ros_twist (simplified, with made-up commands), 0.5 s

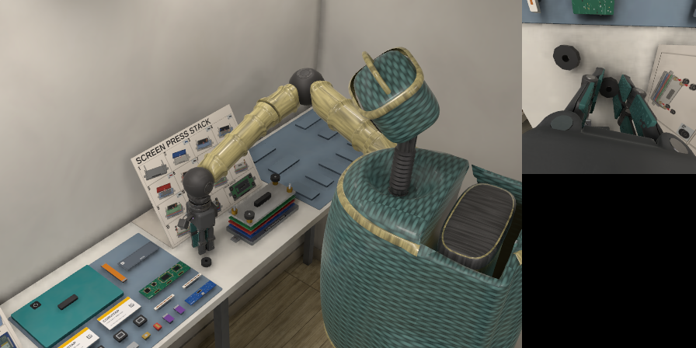R 615 -9 18, 0 -1 -100, 92 -40 0, 27. Base. Camera -268 1083 1306, 43 -68 -59, -85 -53 1

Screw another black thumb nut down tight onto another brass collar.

twist: {linear: {x: -0.001, y: 0.000, z: 0.020}, angular: {x: 0.00, y: 0.00, z: 0.04}}
gripper: {position: 0.018}
cmd_vel: {linear: {x: 0.000, y: 0.000}, angular: {z: 0.000}}
